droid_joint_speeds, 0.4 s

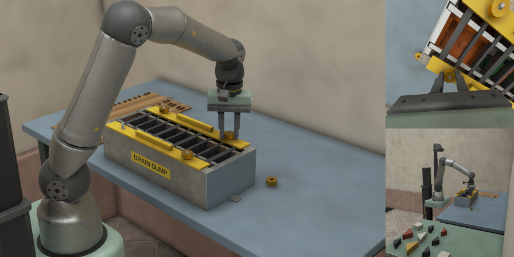R joints 51 21 49 106 -18 61 -32, 496 -84 124, 0 0 -100, -61 79 0, 27. Torso joints 398. Base. Camera -528 -1010 777, 63 65 -42, 72 -70 -2

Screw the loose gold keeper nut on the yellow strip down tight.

[-0.32, -0.09, -0.42, -0.01, 0.18, -0.04, 2.04, 1.00, -0.001, 0.000, 0.000, 0.000]
